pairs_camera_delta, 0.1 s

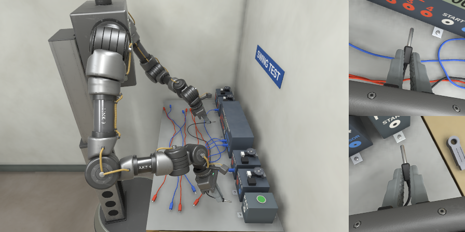R 171 308 835, 48 83 28, -30 46 -84, 11. L 190 27 1259, 53 67 52, 9 56 -82, 11. Base. Camera 1590, -3 -83 -56

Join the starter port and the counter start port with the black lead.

R: position x=+3 y=+15 z=-7 rotation rx=-1.0 ry=-8.4 rz=-5.4 grip=-11 | L: position x=+3 y=+31 z=-27 rotation rx=+0.2 ry=+4.6 rz=+3.1 grip=-11 | base forward=+0 left=+0 turn_left=+0.0
